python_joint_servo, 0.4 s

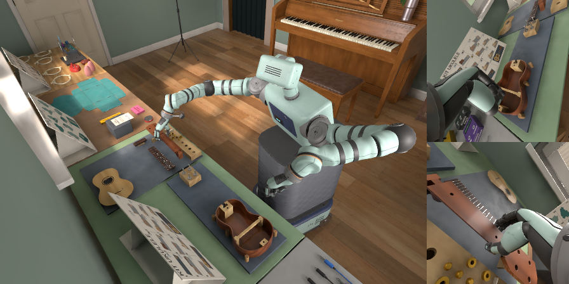R joints 72 66 -34 86 90 -81 41, 688 -304 77, 0 0 -100, 97 23 0, 31, tips 13 17 104, 20 61 105, 6 60 105. L joints 64 131 -39 124 135 -51 16, 472 360 200, 0 0 -100, -94 34 0, 0, tips 18 -37 68, 15 -39 104, 5 -37 62. Torso joints 89. Base. Camera 885 831 1003, -29 -69 -66, -90 44 -7
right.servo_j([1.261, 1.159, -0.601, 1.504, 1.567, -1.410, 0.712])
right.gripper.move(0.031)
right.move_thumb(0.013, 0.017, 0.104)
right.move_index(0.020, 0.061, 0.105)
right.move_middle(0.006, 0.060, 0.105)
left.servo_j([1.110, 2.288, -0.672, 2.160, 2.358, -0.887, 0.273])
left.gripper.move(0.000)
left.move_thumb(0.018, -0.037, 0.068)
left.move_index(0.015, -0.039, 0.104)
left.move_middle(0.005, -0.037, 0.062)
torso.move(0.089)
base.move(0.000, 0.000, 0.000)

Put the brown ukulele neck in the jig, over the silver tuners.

right.servo_j([1.445, 1.109, -0.667, 1.588, 1.622, -1.600, 0.960])
right.gripper.move(0.017)
right.move_thumb(0.014, 0.033, 0.100)
right.move_index(0.019, 0.052, 0.103)
right.move_middle(0.005, 0.052, 0.102)
left.move_thumb(0.019, -0.037, 0.068)
left.move_index(0.015, -0.041, 0.105)
